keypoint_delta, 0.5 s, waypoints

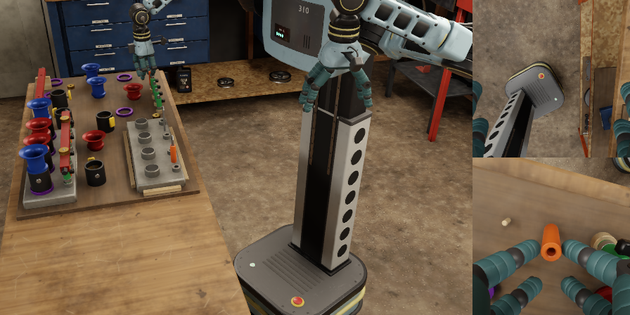R -330 788 1794, 0 100 0, 49 0 -87, 17, tips 19 -17 130, 19 16 130, -19 16 129, -19 -16 130. L 211 491 990, 0 100 0, -98 0 -18, 112, tips 19 66 131, 19 -66 131, -19 -66 131, -19 66 131. Base. Camera 1702, 0 54 84, 100 -1 0

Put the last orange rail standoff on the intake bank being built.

R500504500508500486492500514t500522491i500468484m500467484r500533484 L500500500502500501502499499 B500500500
